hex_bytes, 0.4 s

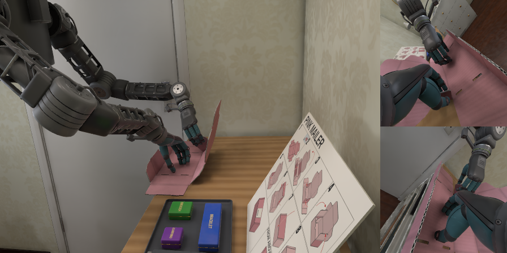R -79 445 1024, 27 96 -11, 43 -2 90, 50, tips 15 14 124, 21 80 125, 4 79 125, -13 81 121. L -1 413 1169, 41 91 -4, 9 0 100, 16, tips 15 -32 124, 21 -63 125, 4 -64 125, -12 -64 122. Base. Camera 1283, -2 28 96, 100 7 0

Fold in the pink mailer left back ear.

800800800800800800A0F80080080080F7F280C8008008008008008008007F57F8800800800D7C7FC8578168007C981480080F804800816800800800800
